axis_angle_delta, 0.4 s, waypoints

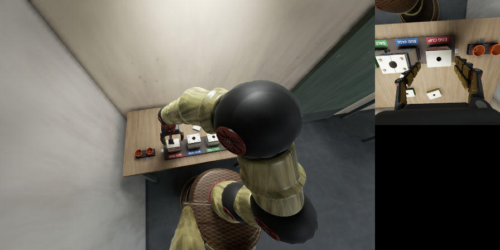R 344 303 983, 0 1 -100, -20 98 1, 97. Camera 40 199 1722, 49 2 -87, 5 -100 0

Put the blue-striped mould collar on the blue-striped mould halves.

position: 5.7 -4.8 2.8; rotation: -0.05 0.02 -1.00 8.9; gripper: 7.2
